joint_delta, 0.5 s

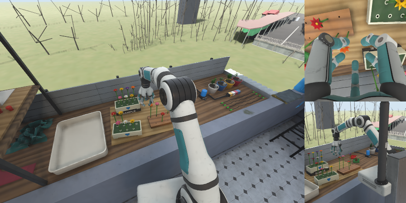R joints -9 39 73 0 68 -25, 694 108 258, 0 0 -100, 83 56 0, 51, tips 0 -33 146, 32 -10 146, 20 27 146, -20 27 146, -32 -10 146. Torso joints 831. Base. Camera 26 174 865, 73 -12 -67, -16 -99 0

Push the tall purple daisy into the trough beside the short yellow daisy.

R609544445495513330501i500500500m501501500r500500500l500500500
